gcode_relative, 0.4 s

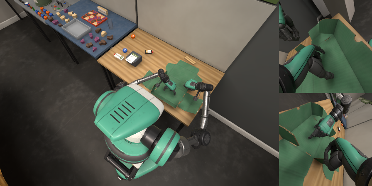R 597 -126 104, 29 1 -96, 4 100 2, 0, tips 15 42 105, 19 50 108, 6 45 63, -10 43 56, -22 42 51. L 532 -2 16, 2 0 -100, -10 99 0, 57, tips 15 2 125, 15 -96 125, 6 -44 74, -10 -41 66, -21 -39 59. Base. Camera -95 -187 1124, 37 31 -88, 59 -80 -4

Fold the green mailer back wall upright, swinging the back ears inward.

T1 G91 G1 X91.3 Y0.4 Z-5.4 A-0.2 B-4.1 C0.2 S0.0
T1 M100 (thumb) -2.2 -13.6 7.5
T1 M100 (index) -2.0 12.8 8.6
T1 M100 (middle) 0.0 1.0 -3.2
T1 M100 (ring) -0.9 0.8 -1.9
T1 M100 (little) -0.3 1.0 -1.9
T2 G91 G1 X0.0 Y0.0 Z0.0 A0.0 B0.0 C0.0 S57.6
T2 M100 (thumb) -0.1 1.1 0.1
T2 M100 (index) 0.1 0.1 1.0
